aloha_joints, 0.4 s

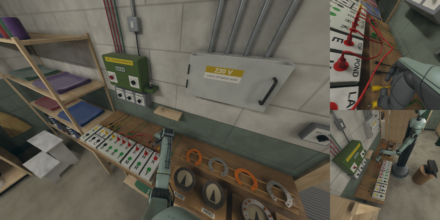R joints 69 24 85 16 -82 -33, 365 -541 37, -9 5 -99, 82 -56 -11, 11, tips 23 35 128, 23 78 131, 8 52 90, -13 48 80. Torso joints 646. Base. Head -62 38. Camera 70 -77 839, 37 -70 -62, -88 -47 0
[1.199, 0.420, 1.478, 0.288, -1.438, -0.576, 0.09, 0.023, 0.035, 0.128, 0.023, 0.078, 0.131, 0.008, 0.052, 0.090, -0.013, 0.048, 0.080, 0.646, 0.000, 0.000, 0.000, -1.083, 0.664]

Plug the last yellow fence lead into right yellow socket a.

[1.193, 0.377, 1.460, 0.292, -1.375, -0.596, 0.10, 0.023, 0.035, 0.128, 0.023, 0.078, 0.131, 0.008, 0.052, 0.090, -0.013, 0.049, 0.080, 0.646, 0.000, 0.000, 0.000, -1.082, 0.664]
